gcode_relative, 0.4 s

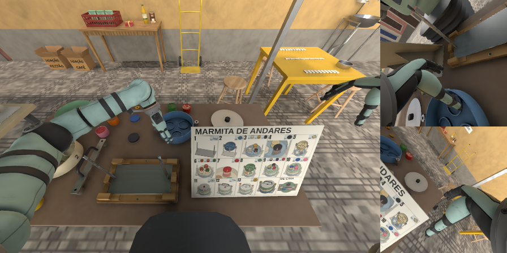R 400 -409 337, -1 0 -100, 99 17 -1, 81, tips 13 -10 103, 18 89 104, 3 90 105. L 481 121 107, 12 -4 -99, 78 62 7, 81, tips 13 10 103, 18 -89 104, 3 -90 105. Base. Head 0 43. Camera 146 -1 573, 63 0 -78, 0 -100 0

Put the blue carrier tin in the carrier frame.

T1 G91 G1 X0.1 Y-0.4 Z-0.1 A0.1 B0.1 C0.0 S80.6
T2 G91 G1 X8.8 Y-45.4 Z-8.5 A8.2 B-4.7 C-20.5 S80.6
